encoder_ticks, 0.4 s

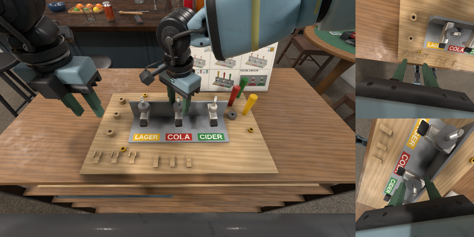R joints 145 6 -119 87 -58 70 113, 497 -3 118, 0 0 -100, 72 69 0, 49. L joints 136 50 -89 120 -71 97 -113, 407 208 192, 0 -1 -100, -7 -100 1, 40. Torso joints 416. Base. Head 0 51. Camera 185 0 437, 63 0 -78, 0 -100 0
3697,2120,693,3040,1393,2839,3335,49,3594,2617,1033,3414,1245,3150,766,40,416,0,0,2048,2047,2629

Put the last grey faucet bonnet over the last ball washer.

3732,2134,719,3022,1422,2891,3320,49,3594,2617,1033,3414,1245,3150,766,40,416,0,0,2048,2047,2629
